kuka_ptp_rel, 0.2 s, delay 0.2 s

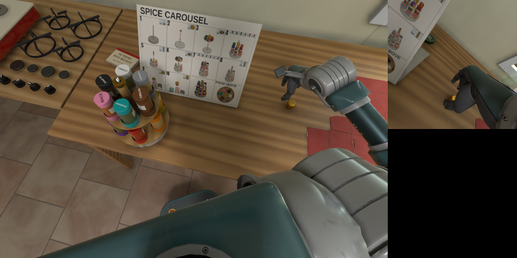R joints -36 55 31 124 -143 70 -136, 380 -440 119, 0 0 -100, 88 -48 0, 31, tips 15 15 124, 15 78 125, 6 43 74, -10 40 66, -22 39 60. Torso joints 724. Base. Head -17 66. Camera 108 -23 642, 39 -12 -91, -30 -95 0

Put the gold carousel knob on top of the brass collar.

PTP_REL {A1 1.20, A2 -2.24, A3 -0.95, A4 -3.61, A5 -2.78, A6 -1.09, A7 0.86}
GRIP(30.6)
